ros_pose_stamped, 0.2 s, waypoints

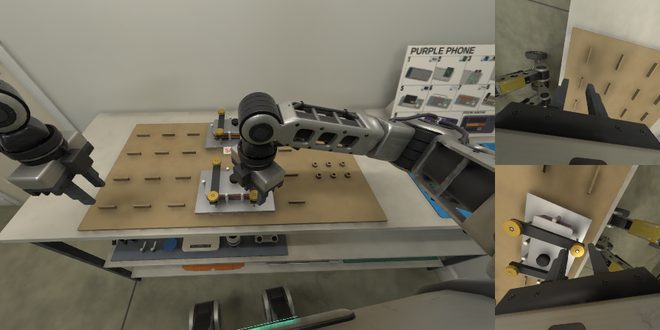R 344 -69 95, 0 0 -100, -89 -45 0, 39. L 383 278 133, 1 0 -100, 99 -14 1, 33. Base. Head -10 50. Camera 116 -13 474, 63 -11 -77, -17 -99 0
right_pose: {position: {x: 0.3437, y: -0.0691, z: 0.0947}, orientation: {x: 0.852, y: -0.523, z: -0.001, w: 0.000}}
right_gripper: {position: 0.0394}
left_pose: {position: {x: 0.3829, y: 0.2783, z: 0.1330}, orientation: {x: 0.755, y: 0.656, z: 0.004, w: 0.001}}
left_gripper: {position: 0.0334}
base: {forward: 0.0000, left: 0.0000, turn_left: 0.000}
head: {pan: -0.169, tilt: 0.871}

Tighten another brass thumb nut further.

right_pose: {position: {x: 0.3442, y: -0.0681, z: 0.1072}, orientation: {x: 0.943, y: -0.331, z: -0.001, w: 0.000}}
left_pose: {position: {x: 0.3832, y: 0.2779, z: 0.1328}, orientation: {x: 0.755, y: 0.656, z: 0.004, w: 0.001}}
